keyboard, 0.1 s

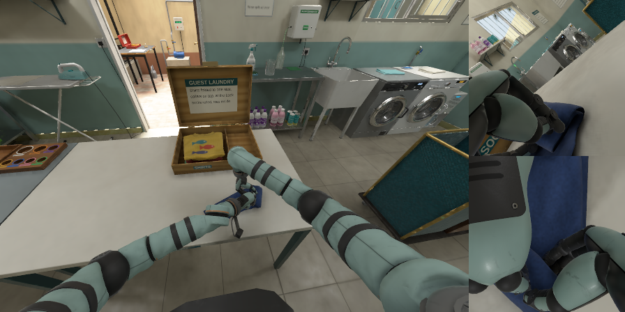R 84 573 385, 74 65 -18, -63 76 15, 23, tips 13 21 105, 18 56 105, 3 57 106. L 85 582 347, 36 87 34, -63 50 -59, 0, tips 11 -45 101, 17 -33 102, 3 -42 105. Base. Head -9 37. Camera 1410, 1 68 74, 100 -1 0

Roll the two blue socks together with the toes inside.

R> a6 r3 w2 j2 z3
